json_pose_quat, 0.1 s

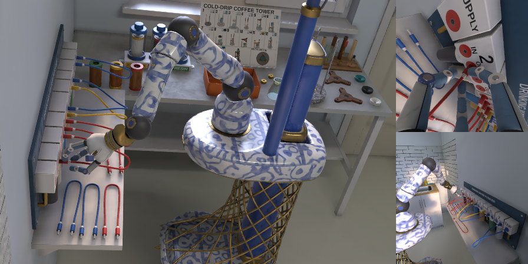R 605 285 188, 75 -12 -65, 32 -80 51, 24, tips 0 -19 147, 19 11 148, -17 10 147. Base. Camera 508 1518 1253, -17 -79 -59, -98 11 14
{"arm": {"position": [0.605, 0.285, 0.188], "rotation": [0.180, 0.870, 0.262, 0.377], "gripper": 0.024, "thumb": [0.000, -0.019, 0.147], "index": [0.019, 0.011, 0.148], "middle": [-0.017, 0.010, 0.147]}, "base": [0.000, 0.000, 0.000]}

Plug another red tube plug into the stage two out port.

{"arm": {"position": [0.601, 0.285, 0.194], "rotation": [0.183, 0.872, 0.275, 0.361], "gripper": 0.022, "index": [0.016, 0.010, 0.147]}}
